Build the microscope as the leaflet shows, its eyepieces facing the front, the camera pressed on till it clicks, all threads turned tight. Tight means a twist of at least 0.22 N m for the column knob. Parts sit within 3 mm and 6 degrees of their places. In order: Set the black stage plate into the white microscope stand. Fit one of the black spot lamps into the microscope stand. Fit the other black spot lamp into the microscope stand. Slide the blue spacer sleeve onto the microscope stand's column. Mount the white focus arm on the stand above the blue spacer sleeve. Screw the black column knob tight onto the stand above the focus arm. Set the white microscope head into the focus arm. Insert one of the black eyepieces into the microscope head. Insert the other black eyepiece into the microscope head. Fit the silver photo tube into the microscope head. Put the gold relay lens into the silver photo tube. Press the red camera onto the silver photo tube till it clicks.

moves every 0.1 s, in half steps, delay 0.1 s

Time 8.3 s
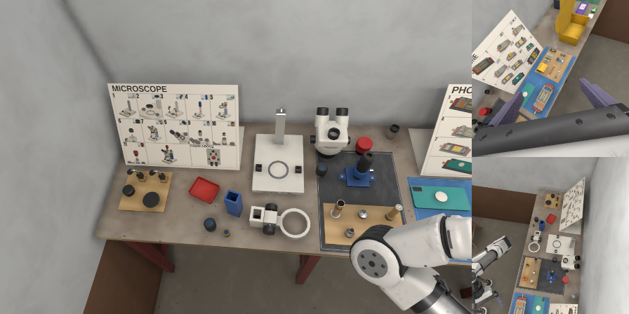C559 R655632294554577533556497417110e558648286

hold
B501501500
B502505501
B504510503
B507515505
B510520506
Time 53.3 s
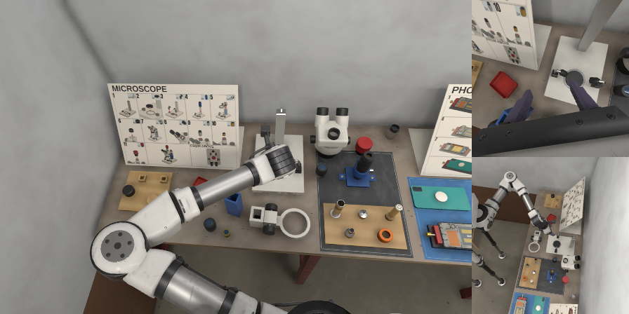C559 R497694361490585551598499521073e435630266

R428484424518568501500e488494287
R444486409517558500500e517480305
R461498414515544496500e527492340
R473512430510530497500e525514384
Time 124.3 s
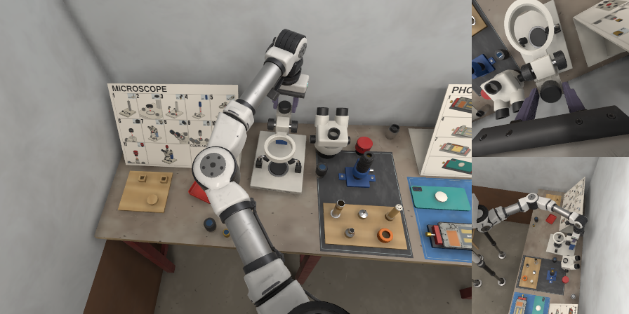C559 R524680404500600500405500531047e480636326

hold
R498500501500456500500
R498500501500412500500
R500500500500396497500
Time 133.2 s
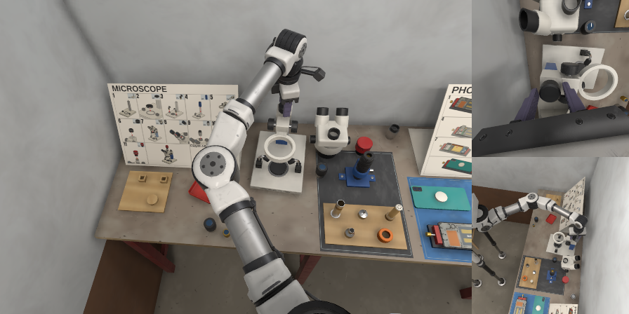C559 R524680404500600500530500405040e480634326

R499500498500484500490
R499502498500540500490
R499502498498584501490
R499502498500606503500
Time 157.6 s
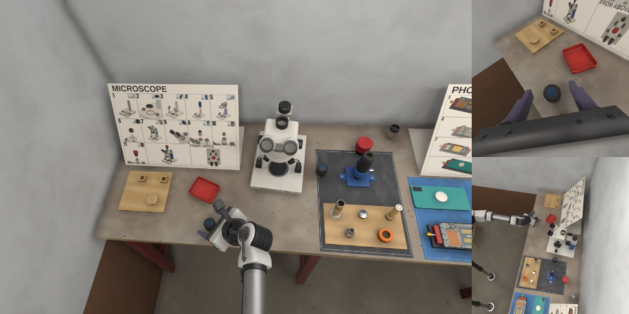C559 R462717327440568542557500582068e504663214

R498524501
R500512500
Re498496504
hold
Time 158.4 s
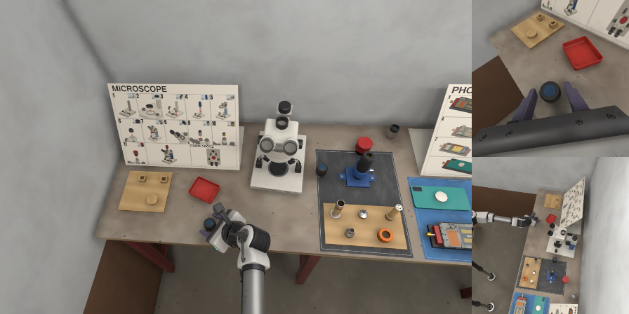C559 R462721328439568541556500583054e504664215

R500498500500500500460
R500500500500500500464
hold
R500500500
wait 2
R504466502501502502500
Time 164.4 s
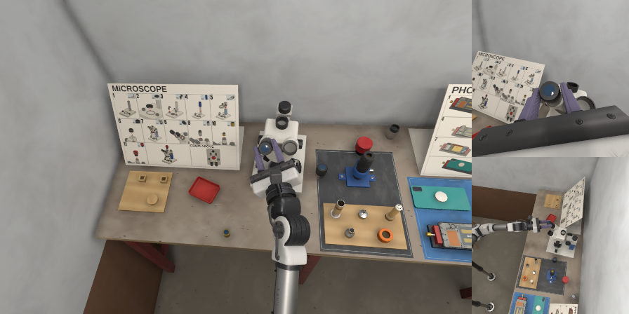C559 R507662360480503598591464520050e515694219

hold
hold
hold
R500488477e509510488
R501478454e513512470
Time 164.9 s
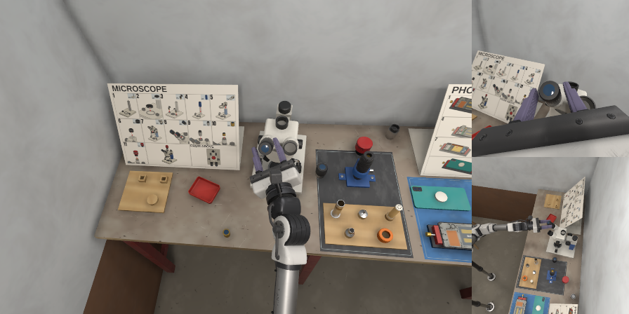C559 R507661358480503598591464520050e516695218

R503472440498500501500e507496452
R510478443497500502504e499480448
R535508464485504504500e491472462
R561542492472508506510e484468489
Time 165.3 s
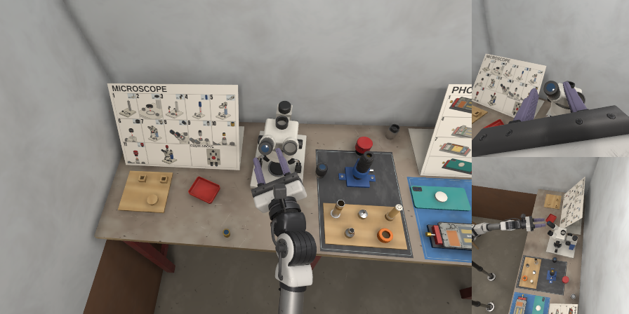C559 R510658347481507598592466520050e516692208

R577568520464508509500e478468524
R582584539460506510515e474472552
R583590548460506510500e474472575
R582590546459506508504e476470588
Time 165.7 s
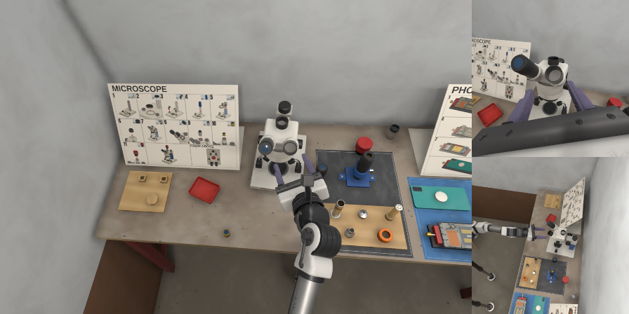C559 R527675354484532593595479523065e511686218

R582590543459504508500e481468602
R582588543459502508500e488472611
R581586542460500507500e500472620
R574582539463500508500e511480614
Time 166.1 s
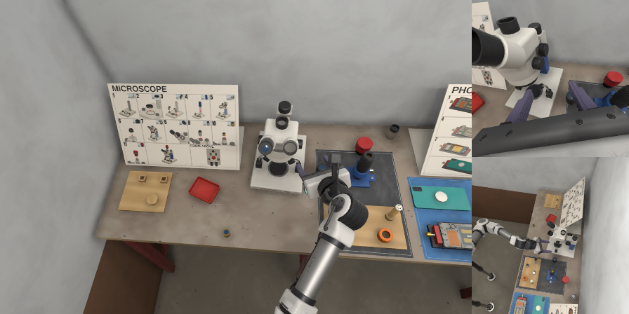C559 R545694363483558580596492526069e509680241

R557574530470500507500e517492590
R540564520478498504500e517502562
R520550510e513508530
R508534504
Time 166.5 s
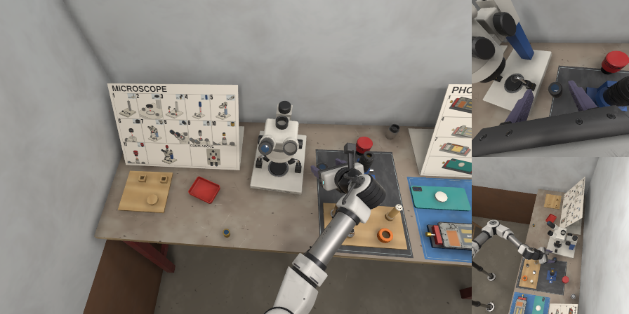C559 R554708368480570569596500527069e512680255

R502518499
hold
hold
hold
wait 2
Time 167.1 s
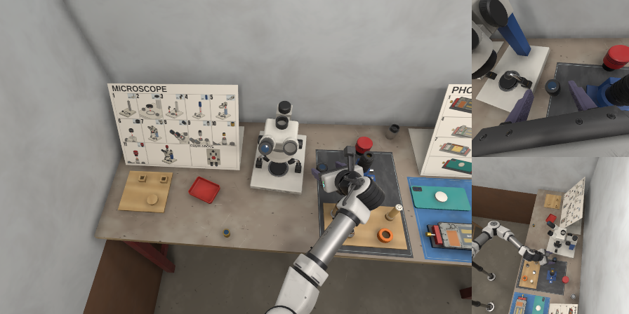C559 R554710367480569569596500527069e513681254

hold
R498514517498500501489
R494530532497500500485
R494540529
R496542518500502500500
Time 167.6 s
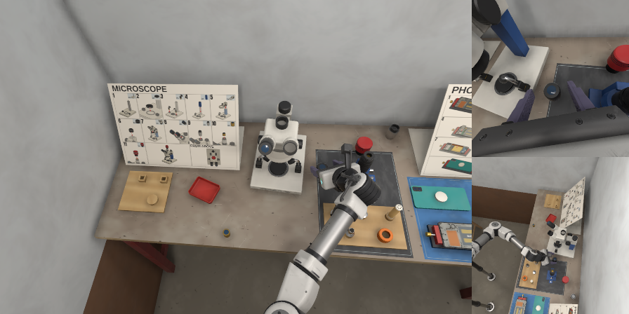C559 R553715372481570568596500527054e514683257

R499536508
R500528503
hold
R500504497
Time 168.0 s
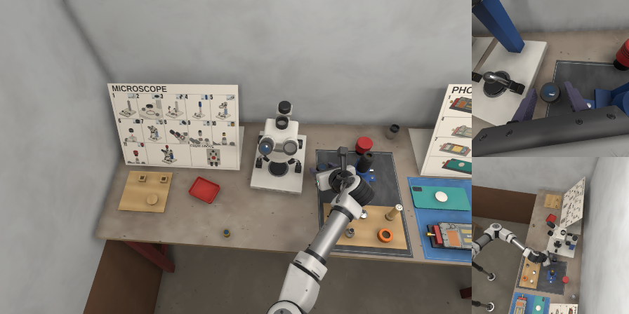C559 R553721373481570569597501526054e516685257

hold
R500500500500500500460
R501500502500500500460
R500500500500500500460
hold
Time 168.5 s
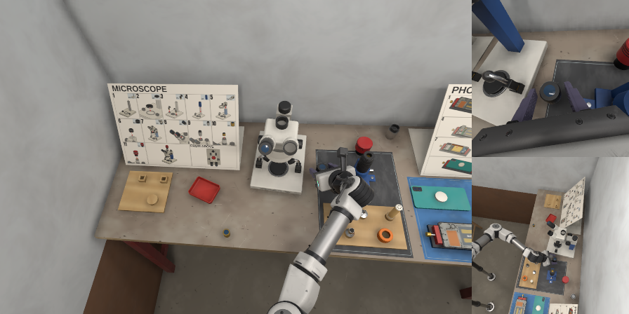C559 R553721373481570569597501526054e516686257

R500500500500500500460
R500500500500500500464
hold
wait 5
R498470497502500499500
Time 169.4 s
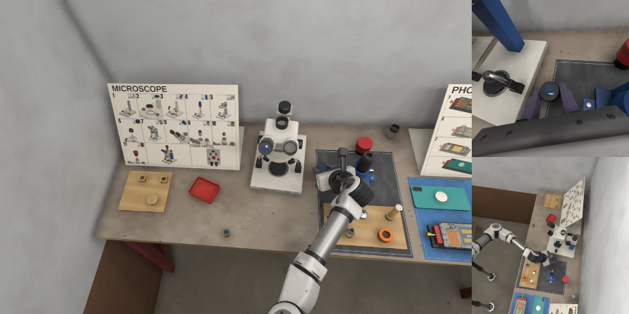C559 R553721373481570569597500526035e516686257

R492436489504502499500
R473414468513504500500
R456408448523508500500e466480408
R449404438530510500500e470488380
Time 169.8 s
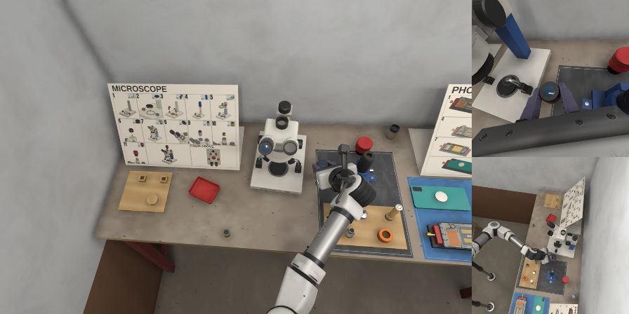C559 R549708369483565574597498524035e510681246

R452400436536512498500e484496372
R465392444540514497500
R476386448545514496500
R483388448546512495500e523528398
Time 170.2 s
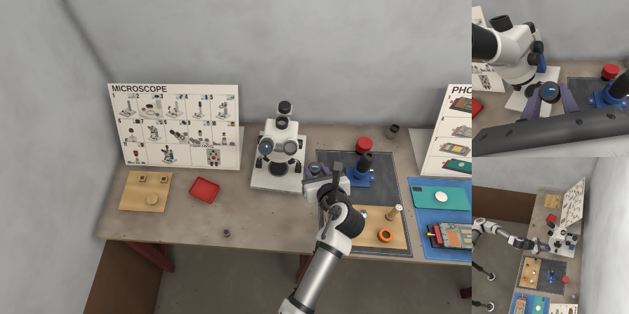C559 R540685356491543590599492514035e509682221

R488400444548510494500e534536402
R490424447542508493500e540544417
R494448455534506495500e547554440
R495468466525504496500e543550460
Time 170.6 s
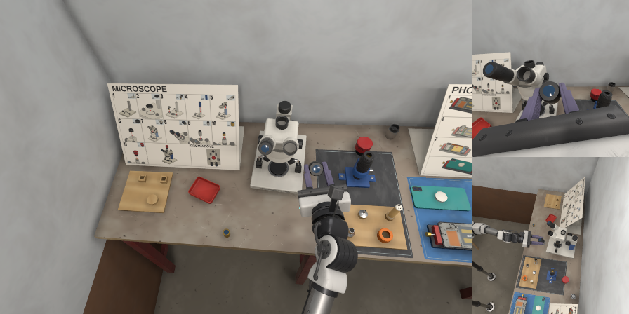C559 R538666344499512599599484503035e517691203

R496478478518502497500e532538476
R499490488
hold
hold
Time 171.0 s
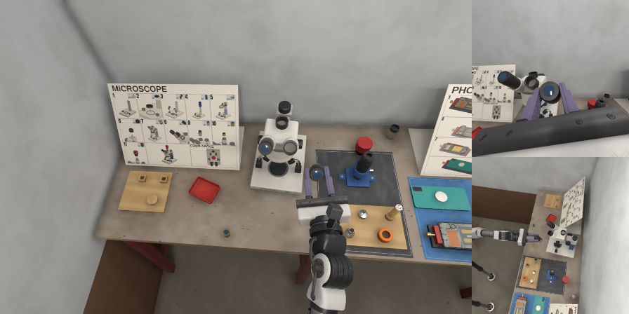C559 R537662340500502600598482500035e521696200

hold
R498500501
hold
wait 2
R484492512502500499500
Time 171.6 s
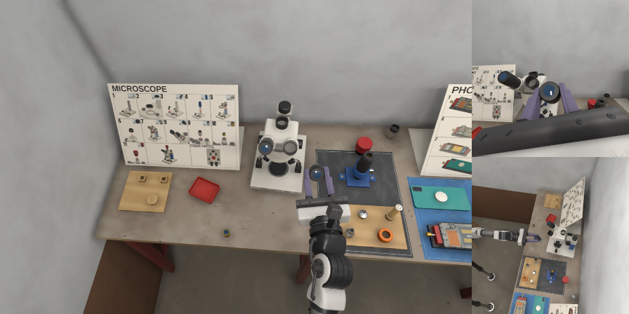C559 R537662340500502600598482500035e521696200

R467484522
R454480529
R450478533501498502500
R451478534e474466525
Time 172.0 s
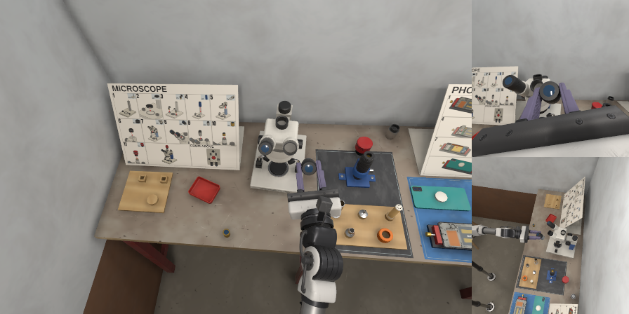C559 R530659345500501600598482500035e516690204

R456482531502498499500e477468522
R469494526e486482521
R486504521e494500519
R494504512e500506513
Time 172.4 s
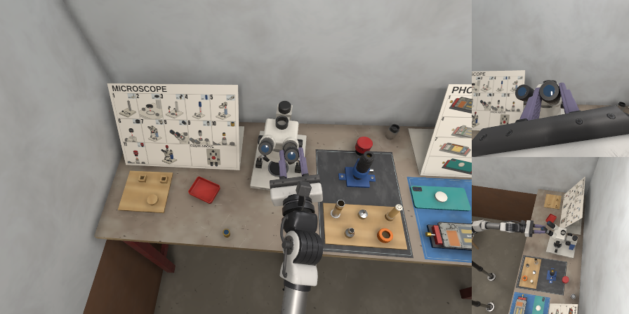C559 R522656352499501600598482501035e512685209

Re501504504
hold
hold
R501502502
R502504503
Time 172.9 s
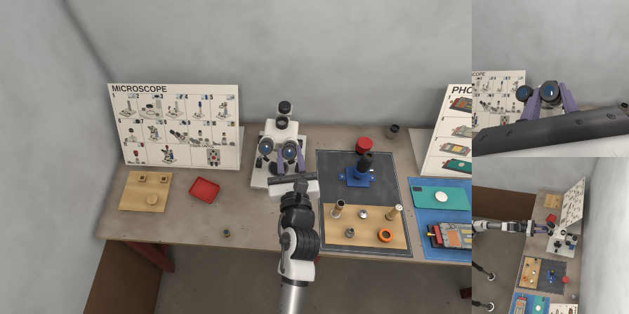C559 R521657353499501600598482501035e513686209

R502506506
R500506507
R500508507
R500508507
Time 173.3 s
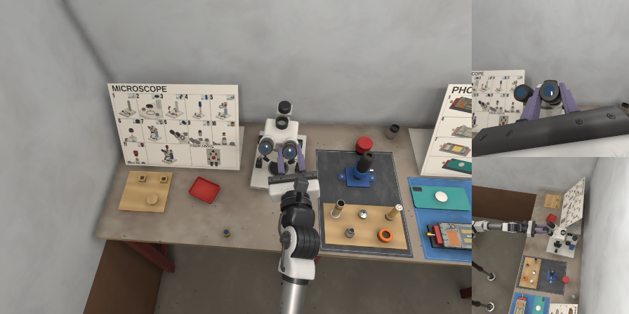C559 R522658354499501600598482501035e513687210

R500510510
R502508509
R500506507
R500506507
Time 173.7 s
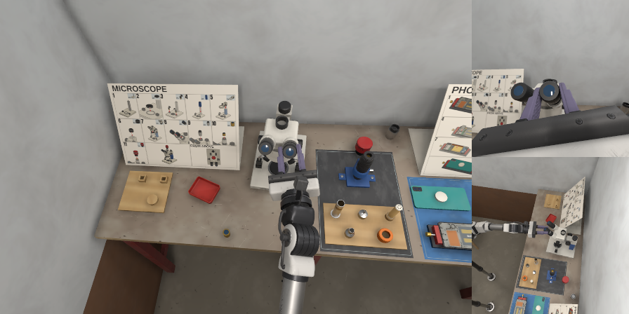C559 R522660356499501600598482501035e513689212

R500508507
R502508509
R500506507
R501504504
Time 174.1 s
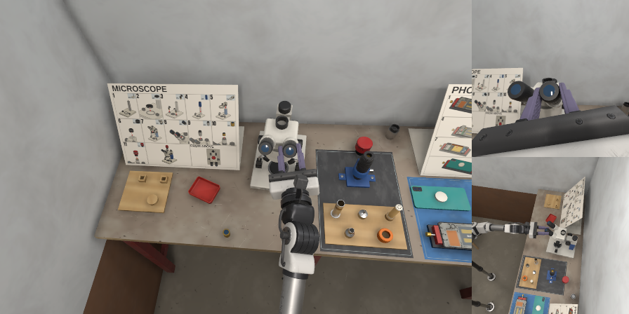C559 R522661357499501600598482501035e514690214

hold
hold
R498502501500500500515
hold
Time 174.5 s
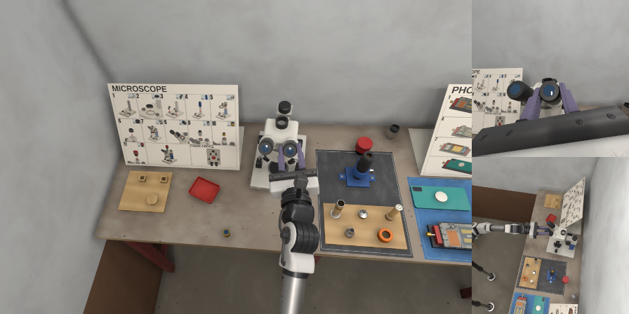C559 R522661357499500600598481501035e514690214

hold
hold
hold
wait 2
R499490476
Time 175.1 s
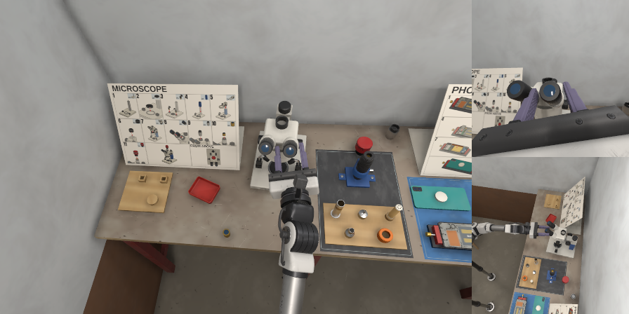C559 R522661358499500600598481501050e514690214

R497478452
R497470440498500501500
R503468440496502501504
R521466454482510503500e476402448
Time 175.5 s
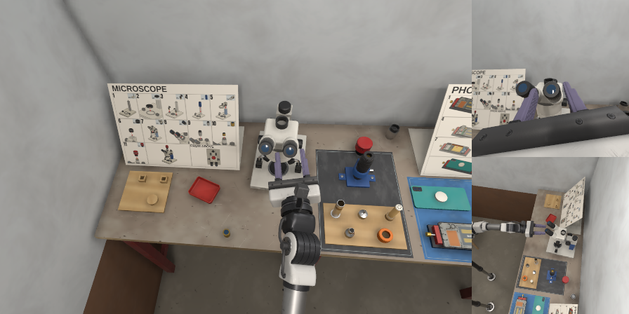C559 R522657348499501600598482501050e514684202

R545464474470518507508e459348468
R577474510463522510500
R602490543460520510507
R610502563467516510500e465402611
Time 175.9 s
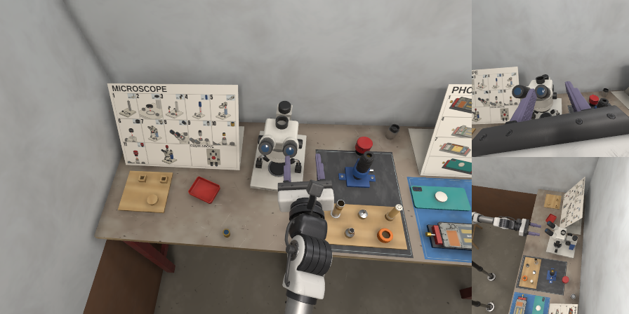C559 R534651345511523597599487492061e505655206

R608510567474512509500
R606514568479508508500
R606516568482506506505e501456634
R604520569484506505500
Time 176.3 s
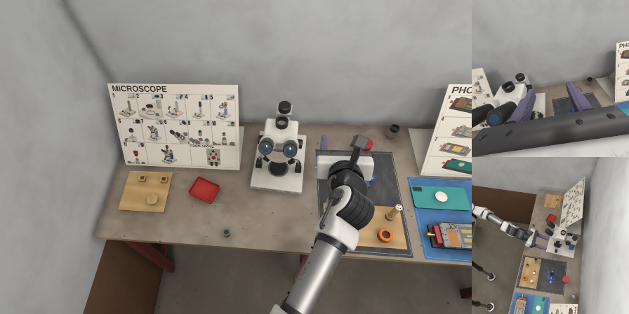C559 R557653359516542589599491486066e502642234

R602528569485506506500
R599538569486506508500
R596548568488504507500e543486625
R591558564488504507500
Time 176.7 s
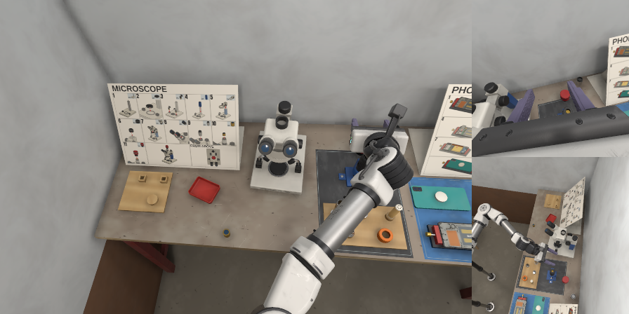C559 R579660374518553583598494483066e509638262

R587566562489506506503
R580576560489506506500
R576586558491504504500
R571590554491504504500
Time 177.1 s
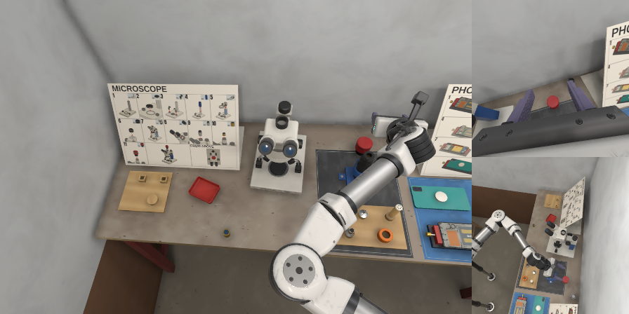C559 R597675387518561577598497480067e521642284

R567594552494504505500e561538572
R564594552494504505500e562536563
R560592547494504505500
R546584538495504504500
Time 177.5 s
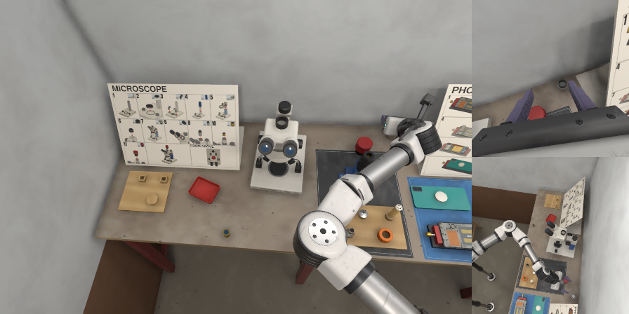C559 R612694399518566573597499477069e535650298

R530572527497504502500
R515554514
R504538505
R497520500
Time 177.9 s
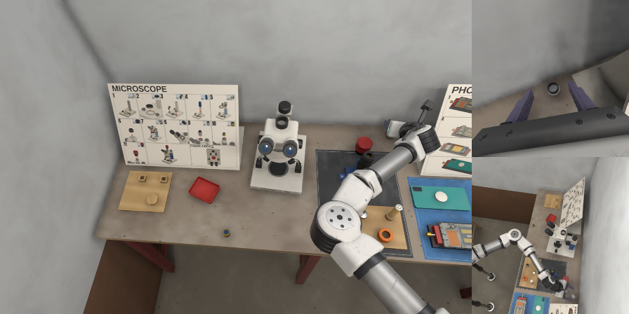C559 R618708404518568571597501475069e541657302

hold
hold
R500500500
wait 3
R505516516500500500488
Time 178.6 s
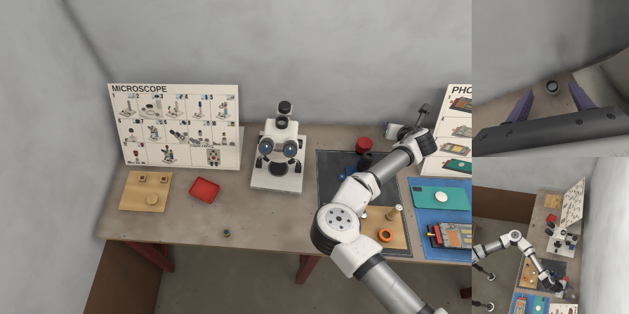C559 R618710403518567572597501475069e541657301

R511534532499500498484
R512546529
R508546517e523522510
R503538508e515516506
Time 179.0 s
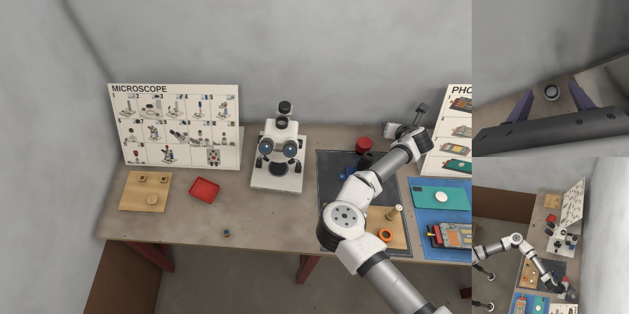C559 R620717409519568571597500475059e546662304

R500526503
R499516498
hold
R500500500
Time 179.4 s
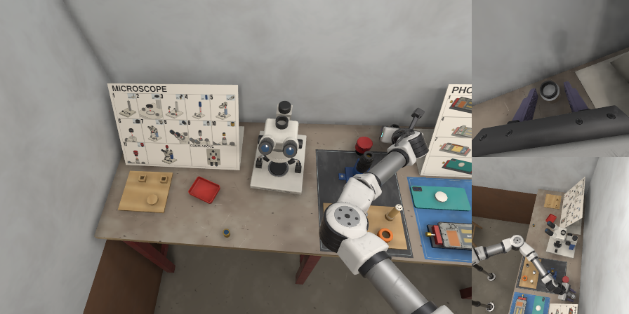C559 R620722409519568571597500475053e547664304

R500500500500500500460
R500500500500500500460
R500500500500500500460
hold
R500500500500500500460
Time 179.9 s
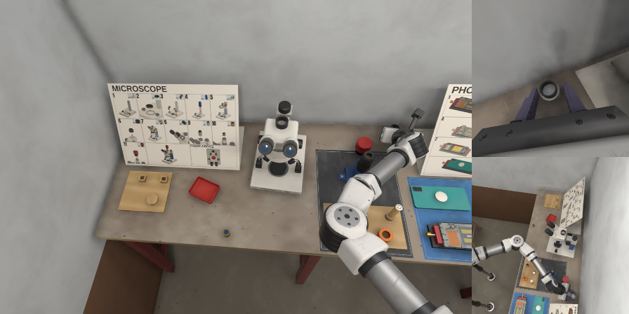C559 R620722409519568571597500475034e547664304

R500500500500500500466
hold
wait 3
R494468499500498500500
R485436494500496500500
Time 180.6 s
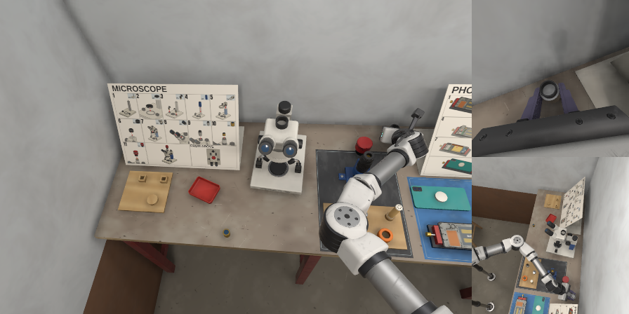C559 R620720409518568571597500475033e546663304

R457418482500490500500
R428418471500486500500e443448468
R408422464500482500500
R401426461498480501500
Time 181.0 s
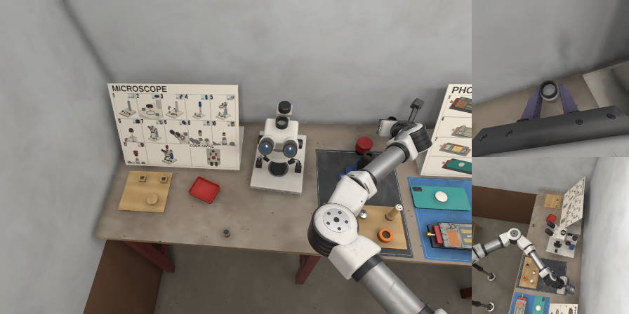C559 R606703404511567573599500485033e535653298

R398430461498478501500
R397432459500478500500
R397430459500478500500e450454443
R399430458500478500500e452454439
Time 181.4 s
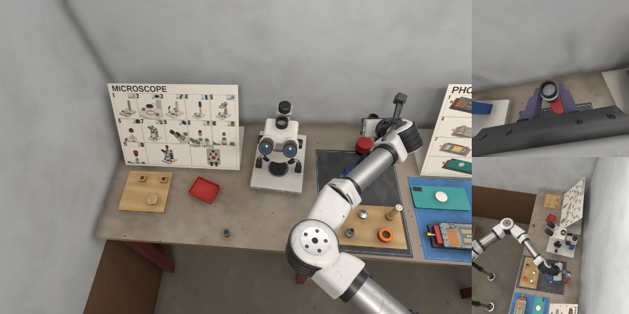C559 R584688395500568574600500500033e523644286

R399430458500478500500e460454440
R397430459500478500500
R397430459498478501500
R399428458498480501500
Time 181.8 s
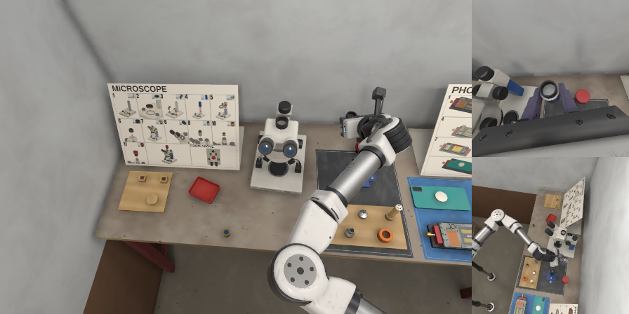C559 R563673386488568573599500516033e514635272

R404434459500480500500
R410438463500480500500
R424448469500484500500
R439458476500486500500
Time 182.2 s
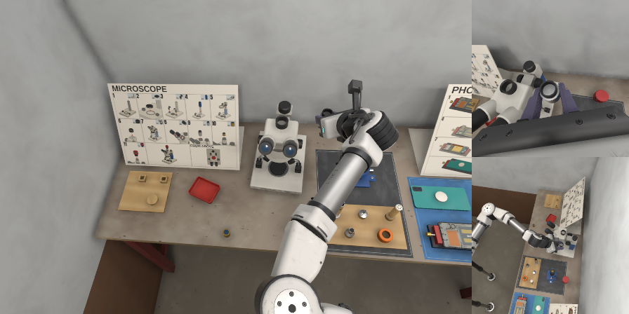C559 R544660378478568570596500529033e510629260

R455468484500490500500
R469478488500494500500
R484488495
R495496496500498500500
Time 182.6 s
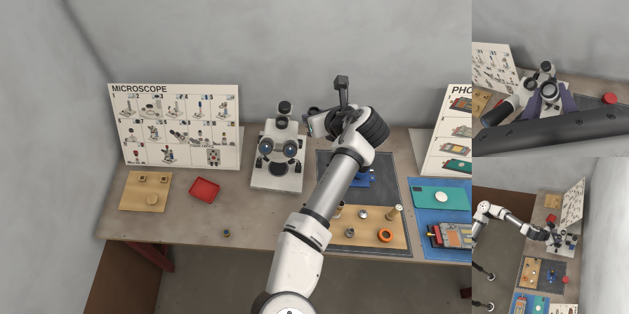C559 R537655376475568569594500534033e509627256

hold
hold
hold
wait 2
R482502509
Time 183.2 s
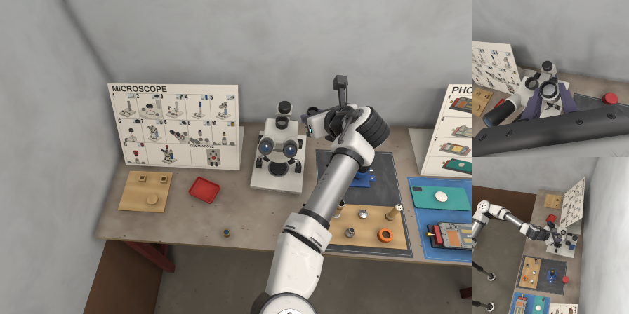C559 R537655376474568569594500535033e509626256

R460502517
R447504522502502499500
R444504525
R444504525501502502500
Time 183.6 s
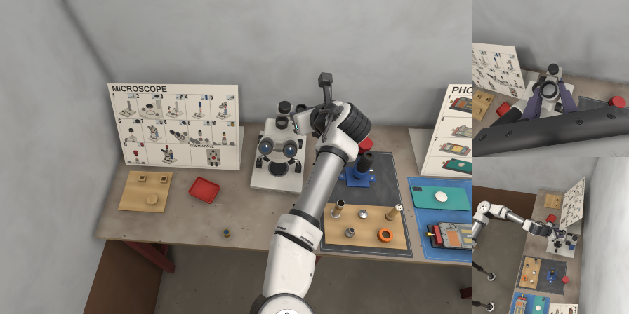C559 R527655380475568569594499534033e508629256

R448504521
R465510514501500502500
R483516508
R494512502
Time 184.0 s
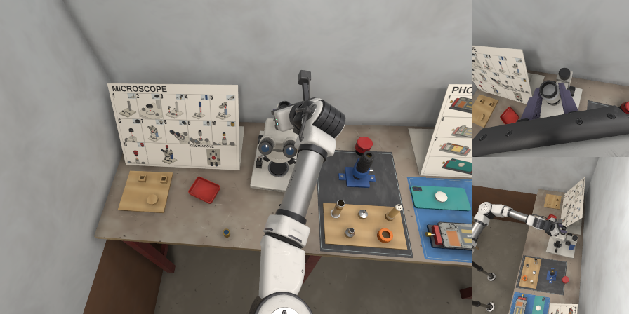C559 R519658384475567570594500533033e508632257

hold
hold
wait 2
R500504500
R500508500
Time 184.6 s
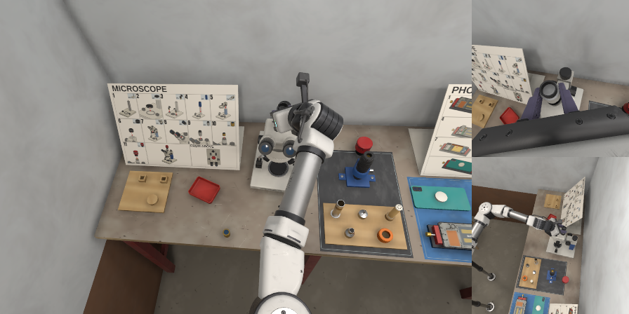C559 R519658384475567570594500533033e508632257

R500510500
R500510500
R500512500
R498512501
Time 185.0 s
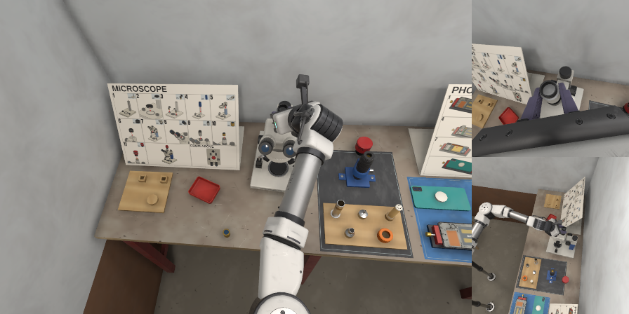C559 R519660383475567570594500533033e508633257

R500510500
R500510500
R500510500
R500508500
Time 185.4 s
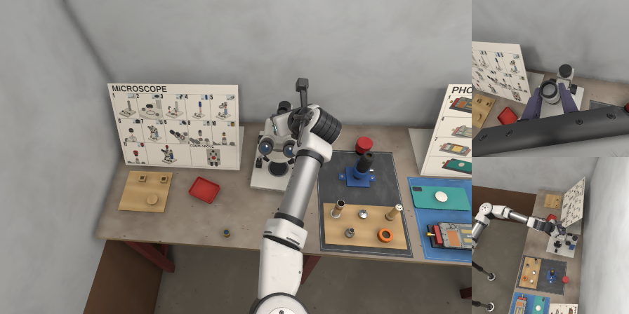C559 R519663384475567570594500533033e507635257

R500508500
hold
hold
R500506500499500498514
hold
